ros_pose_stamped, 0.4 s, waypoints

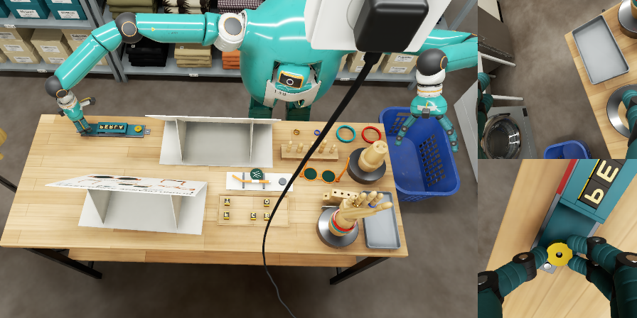R 251 -783 913, 0 0 -100, 88 48 0, 18, tips 0 -18 145, 12 17 146, -12 18 146. L 453 346 1170, 63 17 -76, -34 -82 -46, 126, tips 0 75 145, 12 -74 147, -12 -74 147. Base. Camera 960 -209 2066, -45 1 -89, -1 100 1
right_pose: {position: {x: 0.2507, y: -0.7831, z: 0.9131}, orientation: {x: -0.512, y: -0.859, z: 0.000, w: 0.002}}
right_gripper: {position: 0.0182}
right_thumb: {thumb_x: 0.0000, thumb_y: -0.0180, thumb_z: 0.1449}
right_index: {index_x: 0.0115, index_y: 0.0171, index_z: 0.1463}
right_middle: {middle_x: -0.0115, middle_y: 0.0176, middle_z: 0.1462}
left_pose: {position: {x: 0.4531, y: 0.3458, z: 1.1704}, orientation: {x: -0.906, y: 0.244, z: -0.299, w: 0.172}}
left_gripper: {position: 0.1261}
left_thumb: {thumb_x: 0.0000, thumb_y: 0.0751, thumb_z: 0.1454}
left_index: {index_x: 0.0115, index_y: -0.0741, index_z: 0.1465}
left_middle: {middle_x: -0.0115, middle_y: -0.0741, middle_z: 0.1465}
base: {forward: 0.0000, left: 0.0000, turn_left: 0.000}

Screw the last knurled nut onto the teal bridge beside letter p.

right_pose: {position: {x: 0.2515, y: -0.7832, z: 0.9129}, orientation: {x: -0.841, y: -0.541, z: 0.000, w: 0.002}}
right_gripper: {position: 0.0032}
right_thumb: {thumb_x: 0.0000, thumb_y: -0.0095, thumb_z: 0.1417}
right_index: {index_x: 0.0115, index_y: 0.0133, index_z: 0.1447}
right_middle: {middle_x: -0.0115, middle_y: 0.0105, middle_z: 0.1437}
left_pose: {position: {x: 0.4532, y: 0.3460, z: 1.1703}, orientation: {x: -0.906, y: 0.244, z: -0.299, w: 0.172}}
base: {forward: -0.0002, left: -0.0002, turn_left: 0.000}
